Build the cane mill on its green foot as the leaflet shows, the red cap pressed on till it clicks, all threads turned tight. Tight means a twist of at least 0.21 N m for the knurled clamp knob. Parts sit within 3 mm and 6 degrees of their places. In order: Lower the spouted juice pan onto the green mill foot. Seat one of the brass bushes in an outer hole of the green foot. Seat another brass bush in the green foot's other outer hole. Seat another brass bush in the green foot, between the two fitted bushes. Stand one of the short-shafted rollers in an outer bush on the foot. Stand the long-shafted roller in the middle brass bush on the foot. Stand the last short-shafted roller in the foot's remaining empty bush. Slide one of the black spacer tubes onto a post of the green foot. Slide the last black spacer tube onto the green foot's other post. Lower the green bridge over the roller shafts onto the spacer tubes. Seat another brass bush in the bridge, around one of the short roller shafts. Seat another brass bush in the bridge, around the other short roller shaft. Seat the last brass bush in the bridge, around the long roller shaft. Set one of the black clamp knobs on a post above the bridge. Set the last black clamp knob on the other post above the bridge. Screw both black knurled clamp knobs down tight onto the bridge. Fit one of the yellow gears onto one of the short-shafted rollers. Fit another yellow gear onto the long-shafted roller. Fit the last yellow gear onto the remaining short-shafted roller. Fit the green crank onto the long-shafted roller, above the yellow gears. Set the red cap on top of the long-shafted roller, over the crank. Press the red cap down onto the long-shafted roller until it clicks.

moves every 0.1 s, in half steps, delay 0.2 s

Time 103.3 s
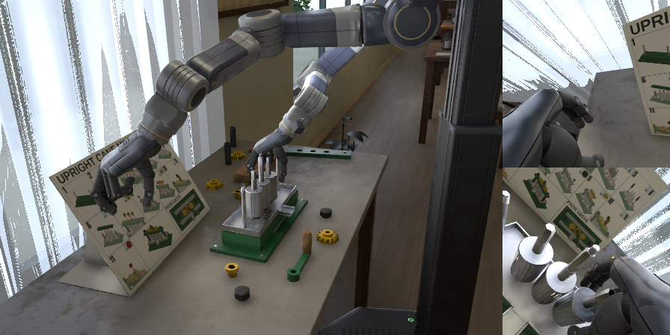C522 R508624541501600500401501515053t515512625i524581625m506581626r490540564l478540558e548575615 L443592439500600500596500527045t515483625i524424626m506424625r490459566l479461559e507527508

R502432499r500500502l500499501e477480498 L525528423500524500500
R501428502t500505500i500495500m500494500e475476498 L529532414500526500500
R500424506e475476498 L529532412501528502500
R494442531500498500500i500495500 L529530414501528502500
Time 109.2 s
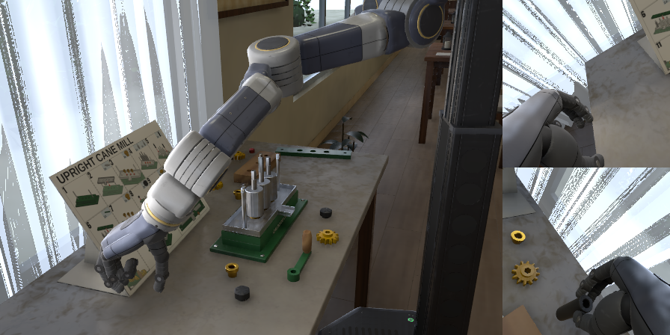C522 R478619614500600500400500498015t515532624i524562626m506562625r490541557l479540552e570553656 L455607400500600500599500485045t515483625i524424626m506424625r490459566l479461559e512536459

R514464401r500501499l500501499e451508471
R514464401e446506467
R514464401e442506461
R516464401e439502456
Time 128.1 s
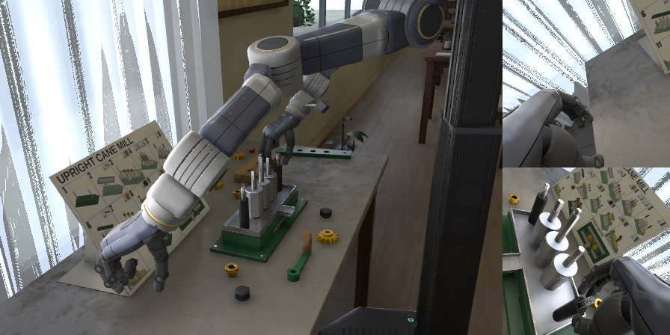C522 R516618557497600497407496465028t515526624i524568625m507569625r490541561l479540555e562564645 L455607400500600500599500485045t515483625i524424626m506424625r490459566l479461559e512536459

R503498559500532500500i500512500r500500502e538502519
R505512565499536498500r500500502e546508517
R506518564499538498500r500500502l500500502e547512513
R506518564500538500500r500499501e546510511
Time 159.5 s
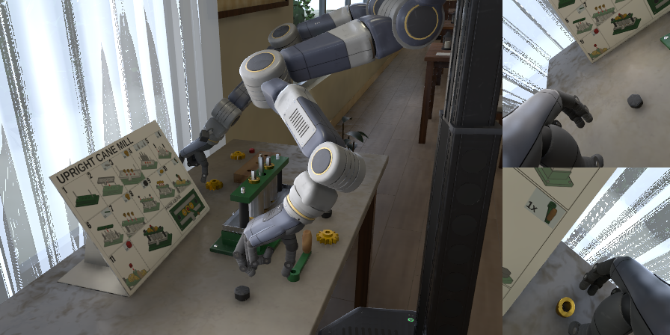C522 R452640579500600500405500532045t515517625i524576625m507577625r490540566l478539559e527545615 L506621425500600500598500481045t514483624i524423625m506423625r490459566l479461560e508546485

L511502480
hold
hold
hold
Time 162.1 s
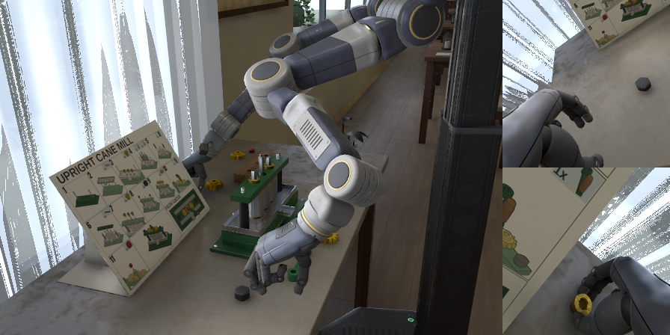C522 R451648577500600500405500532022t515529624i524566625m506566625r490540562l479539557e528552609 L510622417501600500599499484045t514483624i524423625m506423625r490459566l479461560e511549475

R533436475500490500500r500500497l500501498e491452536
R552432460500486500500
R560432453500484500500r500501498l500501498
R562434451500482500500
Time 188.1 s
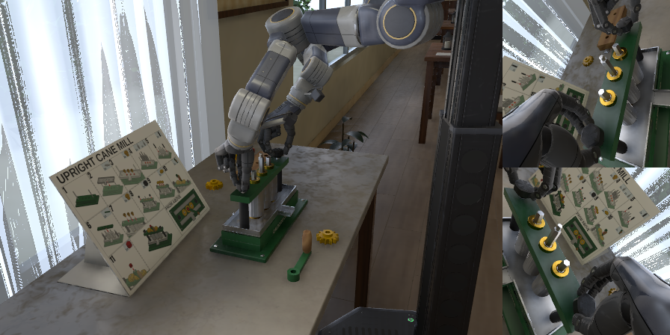C522 R516611555501600499400501493024t515528624i524564624m506568624r490541557l479541552e546557637 L492611501499600499525500403024t516472624i523432625m506435624r490459558l478459552e523530538

R502496506502458501500t500498500i500503500m500503500 L509498504500460500500t499503500i500498500m500497500e502480508
R502498506501418502500t500498499i500504500m500504500e507420581 L507498502500418500500t500503500i500497500m500496500e507460519
R501500504501398502500m500502500 L505498503500400500500
R504500501500392500500t499500501i500497501m500496501r499500508l500499506e505376573 L502500501500396500500t502500501i500503501m501501502r500501508l501501506e528448534
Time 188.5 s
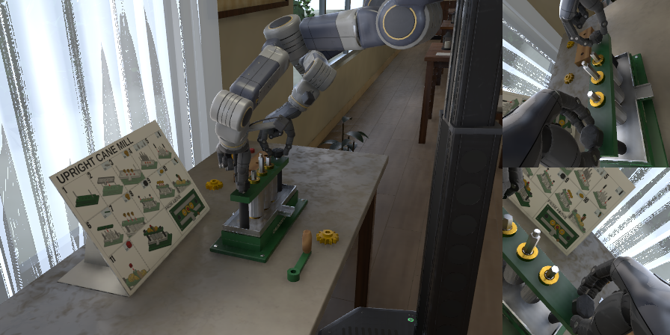C522 R515611556500600500400500498030t516524624i524567625m506570624r491540558l478541553e546556638 L492611502500600500521500402030t513476624i524430625m506432624r490459559l478460553e523530538

R504500501499394498500t499499501i499497501m500496501 L500500500500398500500t501500501i500503501
R502498501499408498500i499496501m500496501e464344503 L501498498500410500500i500504500e538444534
R502496499498434501500t499501500i499498500 L503498497500436500500t501498500i500503500
R501498498498474501500t500511498i499493498m500496498r500500499l501500500e479440483 L501500498500476500500t501488498i499506499m499504499r500499499
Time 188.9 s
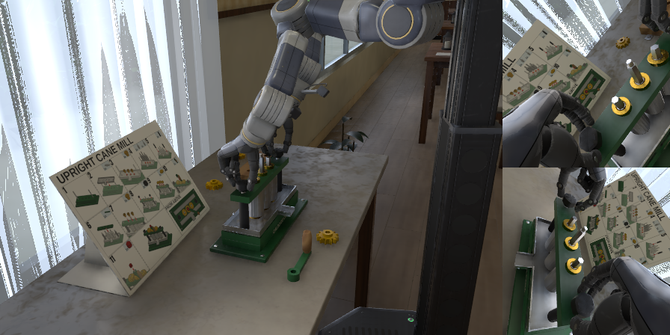C522 R516611556500600501424501435031t516522624i524568626m506569625r490540564l478539558e545535647 L492611502500600500578500437032t514478625i524430626m507432625r490460564l479461558e528521544

R504500499498528501500t501522494i499488496m500491496r500500497l501500498e520554513 L502500499498530501500t502477493i499510497m499510496r500500497l500499498
R504500499500572500500t503529491i498485495m500488495 L502498499498574501500t502478493i499510497l501500497
R502498499500594500500t504526491r500500497l501500497e538652494 L500498500500596500500t502477493i499510497m500510496r500500497l501500497e459558463
R500496500500604500500t505527491i498485495m500488495r500500497 L500498500500604500500t502474491i498512496m500512495r500500497l501499497
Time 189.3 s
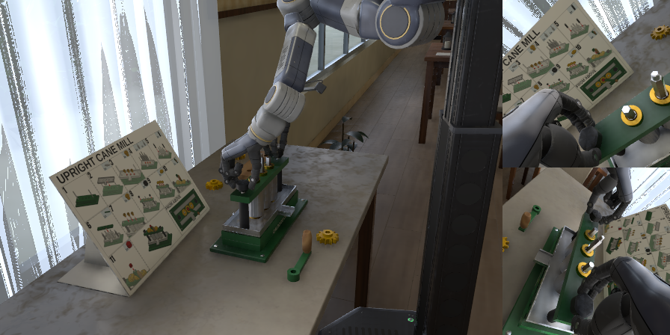C522 R516611556500600500438500422026t514526624i524566625m506567625r490540565l479539559e542525647 L493611502500600500588500452026t515475624i524434625m506433625r490460565l479461559e530518546

R499496498501608502500t505526491l501500498e495620425 L500498500502606501500t502472490i498512496m500512495r500500497l500500498e471552462
R499496498501602502500t503519495i498489497m500491497l500500499 L502498499502602499500t501479494i498509498m500509497
R500498500501578502500t501506498i499497499m500498499r500500501l500500501 L502498499502578499500t500494499i500502500m500502500r500500501l500501501e488534478
R502498499502540501500t501500500i499502500m500501500 L502498499500540500500t500501500i500499500m500499500
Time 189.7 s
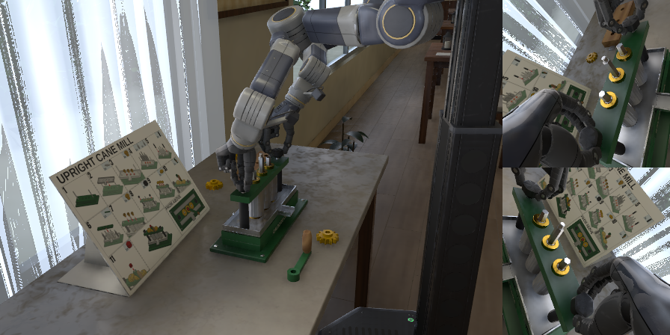C522 R516611556500600500400500494024t513527624i525566625m506566625r490540561l479540555e547561634 L493611502500600499523500403025t516474624i524435625m506434625r491460561l479461555e523533537

R502498499502480501500t501498500i500503500m500503500e496478518 L502498499500480500500t500503500i500498500m500498500
R502496499500430500500t501498500i500504500m500504500 L502498501500430500500t499504500i500497500m500497500r500500501
R502498501500404500500t500498500i500504500e509404589 L501498502501404502500i500497500m500497500e512454524
R502500501500394500500t501501500i500496500m500496500r500500503l500499503 L502500501501396502500t499494500i500501500m500505500r499500504l500500504
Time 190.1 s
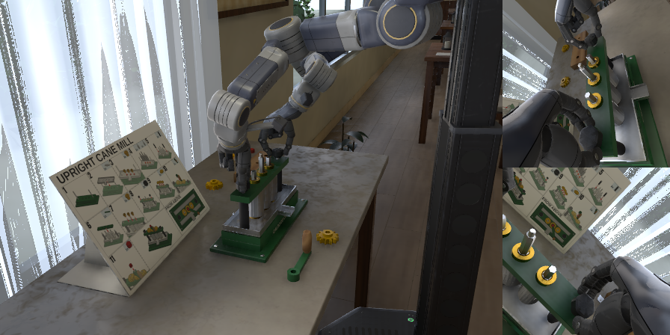C522 R515611556500600500400500504030t514524624i524568625m507568625r490540563l479540556e547559636 L492611502500600500513500401029t516476624i524432625m506431625r491460562l479461556e523532538

R504500501500394500500t501501500i500495500m500496500e492364556 L502498499500396500500t499494500i500501500m500505500e532444537
R504500499498400499500 L501498498500402500500t499499500i499500500m500505500
R504498499498422499500t501505499i499498499 L502500499500426500500t502490498i499504499m500502498r500499500l500499500e535450532
R502496499498454501500t501516497i499493498m499494498r500501498l501501499 L504500499500456500500t504479493i499509497m499507496r500500497l501499498
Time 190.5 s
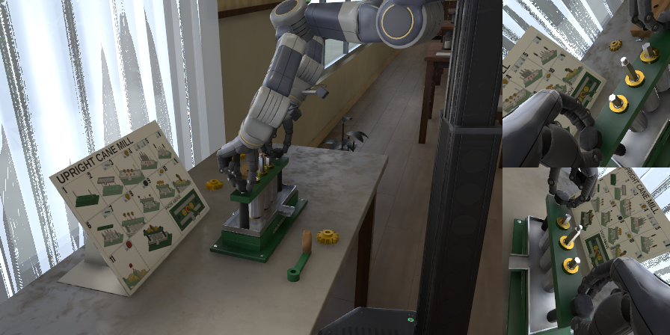C522 R516611556500600501419500441029t515523624i524568626m507568625r490540565l478539559e546539647 L492611502500600500573500431029t514476625i524431625m506433626r490460565l479462559e527523543

R504498499500506500500t502526492i498487496m499489496r500500497l501501497e503506503 L502498499500508500500t505469489i499514496m499512494l501500497
R503498497500558500500t502526492i498486496m499488495e538610525 L501498502498560501500r500500497l501500497
R501498498498588501500t502519494i498489497m500491496r500500497l501500497 L501498502501590502500i498514496m500513495r500500497
R499496498499602502500t504522493i498488497m500489496r500500497e527648470 L501498502500602500500r500500497l501500498e463558462
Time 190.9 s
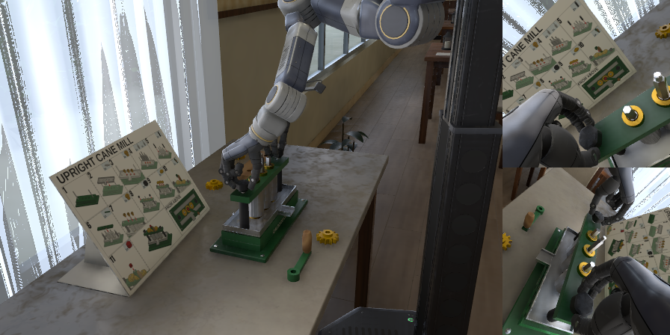C522 R516612557500600501442501419025t515527624i524567625m506567625r490540564l479539558e541523646 L493611502500600500590500457025t515473624i524433625m506433624r490460564l479461558e531517547

R499496498501608502500t505526491i498486496m500488495l500500498 L501498502500606500500r500500497l500500498
R499496498501608502500t504524492i498487496m500489496r500500498l500500498e489610410 L502498501502608499500t503474491i499513496m500511496e477550467
R500496500500588500500t502511497i499495498m500495498r500500499l500500499 L504498501502588499500t500488497i500506499m500505499r500499500
R500496500501558502500t500500499i500501500m500501500r500500501l500500501 L504498501502556499500t499500500i500499500m500499500r500500502l500500501
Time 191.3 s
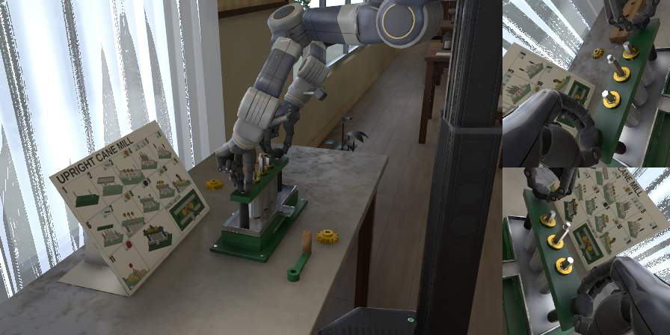C522 R516611556500600500403500477024t514527624i524566625m506566625r490540561l479539555e548554641 L492611502500600499539499408025t516474624i523433625m506435624r490460561l479461555e524529540

R500496500502504501500t500499500i500503500m500502500 L504498501500502500500t499502500i499498500m500498500
R502496499502448501500t500498500i500504500m500504500e499452550 L504498501500446500500t500502500i499497500m500497500r500500501e503474510
R502498501500412500500t501498500i500504500m500504500 L502498501500412500500t500503500i500496500m500497500
R502500501500396500500t501501500i500499500m501499500r500500505l500499504e509392589 L501498502500398500500t501499500i501500500m500499500r500500504l500500504e520448530
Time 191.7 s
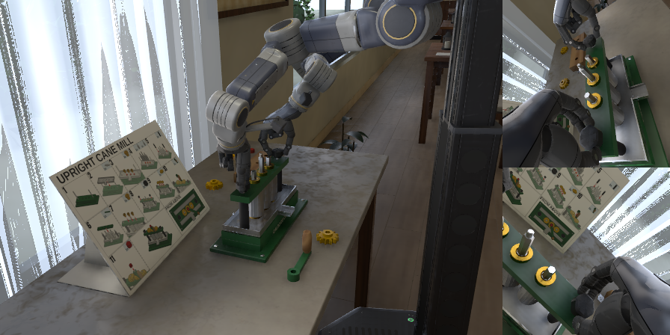C522 R515611556500600500401500516028t513524624i524567625m506567625r490540561l479540555e547565630 L492611502500600500501500400028t515476624i524432625m506433625r490460562l479461555e523535537

R502500501500394500500t501501500i500496500m501496500 L502498499500394500500t500499500i501503500e528444536
R504500501499396498500t501500500e476350533 L502498499500398500500e537440538
R504498499498414499500t501500500i500498500m500501500e460350498 L501500498500414500500i500504500
R503496497498440501500t501511498i499495499m499496499r500501499l501501499 L503500497500440500500i500504500m500499500
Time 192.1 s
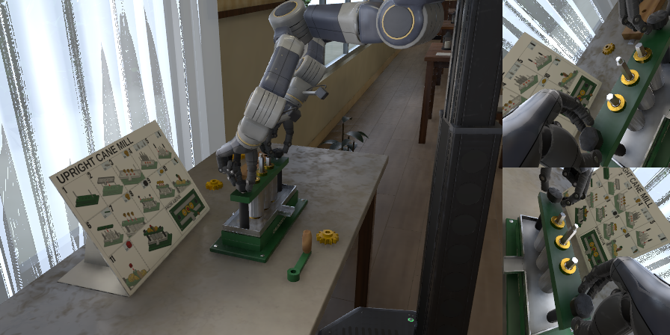C522 R516612557500600501421501439030t515523624i524568625m507568625r490540565l478539559e545534648 L493611502500600500574500433031t515477624i524431625m506430625r490460565l478461559e528521545

R503498497498484501500t502522494i498490497m499491496r500500497l501501498e487462489 L503498497498486501500t502488498i499503500m500504499r500499499l501500499
R504500499500540500500t503529490i498486496m499487495l501501497e528576520 L501498498499542502500t502478494i498507498m499509497r500500497l501500497e482526486
R502500499500578500500i498487496r500500497 L500500500499580502500t501486496i499505498m500506498
R499498498498598501500i498486496m500486495r500500497l500500498e535652485 L498500501500596500500t500485496i499507497m500505498r500500497e461556461
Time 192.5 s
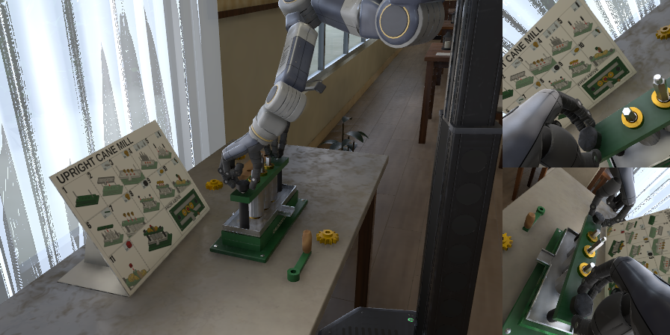C522 R516611556500600501441500419025t515527624i524567625m506567624r490540564l479539558e543528647 L493611502500600500590500456027t515475624i524433625m506432625r490460565l479461559e530519546

R498498499500606500500t504526491r500500497l500500498 L498498499500604500500t500481495i499509498m500507498r500500497l501500498
R498498499500608500500r500500497l500500498 L499498498502610499500t500477493i499509497m500508497l501499498e471552462
R500498500502600501500t502517495i499492497m500492497r500500499 L499498498502600499500t500486497i499506499m500505499r500500499l500500499
R500498500502572501500t500504499i500499500m500499500r500500501l500500501e487560425 L500498500502572499500t500498500i500501500m500501500r500500501l500500501
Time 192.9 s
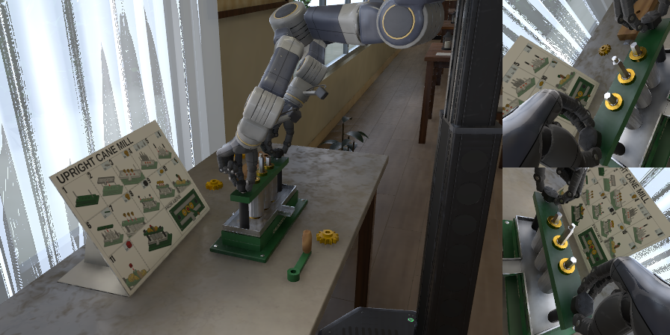C522 R516611556501600499402501479024t514527624i524566625m506566625r490540561l479540555e548558639 L493611502500600499538499408026t516474624i523434625m506433624r490460561l479461556e524531539

R500498500502542501500t500499500i500502500m500502500 L500498500500542500500t500502500i500499500m500499500r500500502
R500498500501520502500t500498500i500503500m500503500 L501498502500520500500t499503500i500498500m500497500
R502498501500506500500t501498500i500505500m500504500r500500501 L502500499
hold
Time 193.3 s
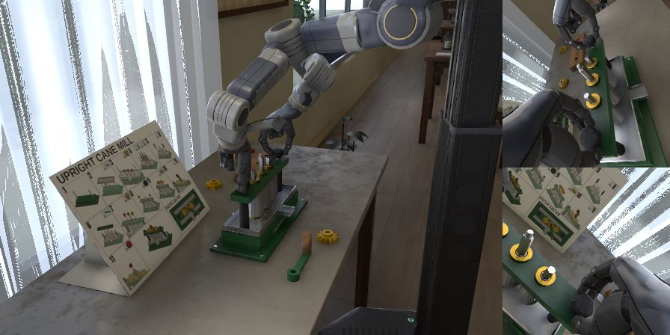C522 R516611556500600500403500523027t513525624i524567625m506567625r491540561l479540555e547566628 L493611502500600500495500400028t517475625i524432625m506432625r491460562l479461556e523536536

Ri500502500 Lt500501500
R501500498500486500500 L502498499501486502500t500501500i500499500r500500501l500500501e498490501
R501500498500450500500 L502498501501450502500i500498500m500499500r500500502l500500502
R502498499501418502500e509426582 L502498501500418500500t499501500i500498500e507460519
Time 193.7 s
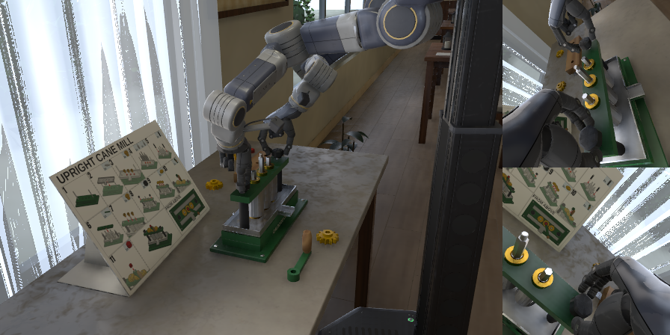C522 R516611556500600500403500526033t514523624i524571625m506571625r491540562l479540556e547567628 L492611502500600500492500400032t516477624i524431625m507430625r491460563l479461556e523536536

R505498503501400502500 L502498501500402500500i500498500m500499500r500500502l500500502
R505500503500394500500t500500501i500496500m501496500r499500504l500499504e504380580 L502498501500396500500t499495500i500504500m500504501l500500502e526446535
R504500501499396498500 L502500499500398500500
R504498499498404499500t500499500m500496500e464346513 L501498498500406500500t500495500e542446541
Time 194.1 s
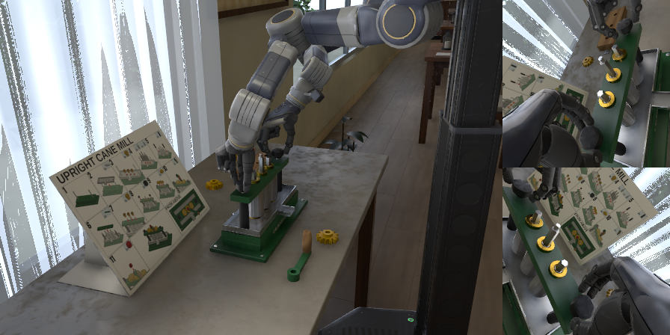C522 R515611556499600501404500473034t515522624i524571625m506571625r491540562l479540556e548553642 L492611502500600500544500410034t515478624i524429625m507429625r491460565l479461558e524529540

R501496498498430501500t500503499i499500500m499500500 L501498498500430500500t501498500i500499500m500501500e535452532
R499496498498464501500t501511498i499496499m500496499r500501499l501501499 L502498499498466501500t503490498i499503499m500504498l500500499
R503500497498518499500t502521495i498491498m500492497r500500497l501500497e510530508 L502498501498520501500t504479494i499509498m499510496r500500498l500500497e491510496
R504500499500566500500t503529491i498486496m500487495 L500500500501568502500t504469489i498514496m499514494r500500497l501500497
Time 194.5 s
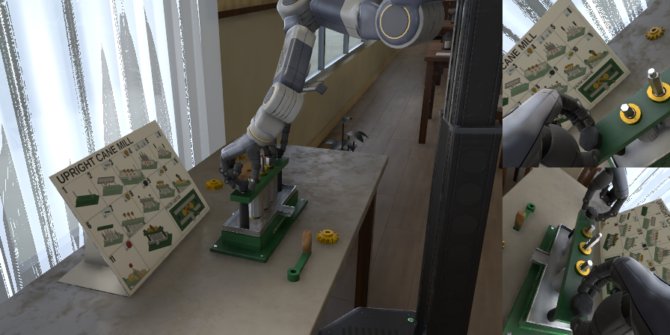C522 R516611557500600501442500419031t515522624i524569625m506568625r490540566l478539560e542524646 L492611502500600500591500458029t513476625i524432625m507432626r491460565l479461560e532518547

R501498498500594500500r500500497l501500497e543658497 L501500502500594500500t502474491i499512497m499512495e456556460
R499498498500606500500t505527490i498486496m499485494r500500497l501501497 L501498502500606500500t502473491i499513496m500512495r500500497l501499498
R498498499501610502500e501626425 L502498501502610499500t502472490i499514496r500500497l500500498e469554461
R498498499501606502500t504521493i499489497m500489496 L502498499502606499500t502477493i499511497m500510497r500500498
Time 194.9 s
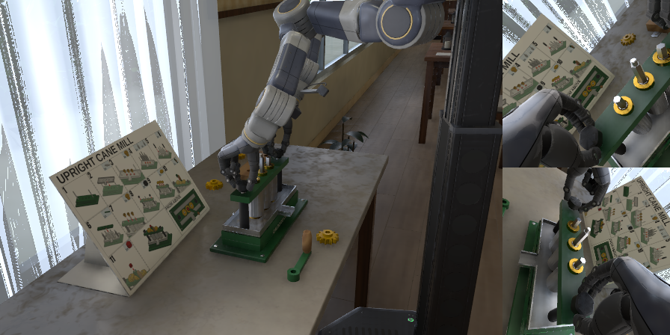C522 R516612557501600500416501445025t513528624i523567625m506567625r490540563l479539557e548542647 L492611502500600499569499427025t515474624i523433625m506434625r491460563l479461557e527525543

R500498500501582502500t501508498i500497499m501497499r500500501l500499501 L504498499502580499500t501492498i499503499m499503499r500500501l500500501
R500498500501546502500t500501500i500502500m501502500e492534453 L504498501500542500500t500501500i499499500m499499500l500500502e493516487
R500498500502486501500t500499500i500504500m500503500 L502500501500484500500t500503500i499498500m500498500
R500498500502434501500t501498500i500505500m500504500 L502498501500432500500t500503500i500497500m500497500r500500501e503468512
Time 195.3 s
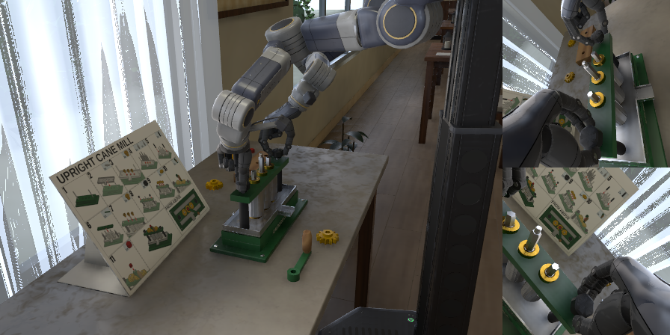C522 R516612556500600499402500518026t513526624i524566625m506567625r490540561l479539555e548566629 L492611502500600500498500400026t515474624i524433625m506434625r491460561l479460556e523536537

R502498501500406500500m500504500e509410589 L502498501500404500500t500503500i500496500m500497500
R503498503500396500500t501502500i500497501m500496501r500501504l500500504 L501498502500396500500t500494500i500504500m500504500r499500504l500501503
R503500503500394500500t501501500i500497500m500496500e493368562 L502498499500396500500t500494500i500504500e531446539
R504500501498398501500i500496500m500495500e467342525 L501498498498400501500t500499500
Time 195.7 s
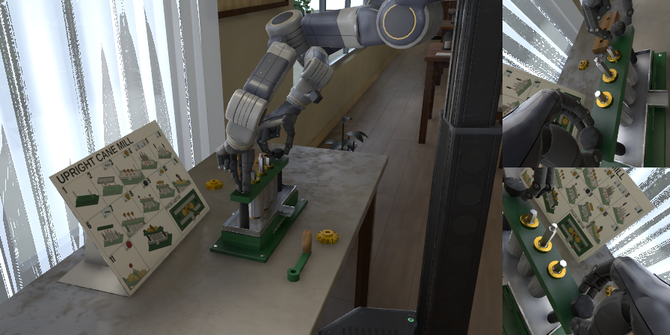C522 R515611556500600501405500469033t514523624i524571625m506571625r490540562l479539556e548549645 L492611502500600500548500412033t515478624i524429625m506430625r491460563l479460557e526527541

R502498499498422501500t501503499m500498499r500500501 L502500499498422501500t501495499i500500499m500501499
R501496498498452501500t501515497i499493499m500493498r500500498l500501499 L504500499501450502500t503484496i499505499m500506497r500499498l500499498
R503498497498502499500t502525493i498488497m500489496r500500497l501500497e500496500 L503498497501502502500t504472491i499510497m500511495r500500497l501500497e497498497
R503498497499552498500t503529490i498486496m499486494e537600521 L500498500498556501500t504470489i498513496m500514494l501499497e469530475
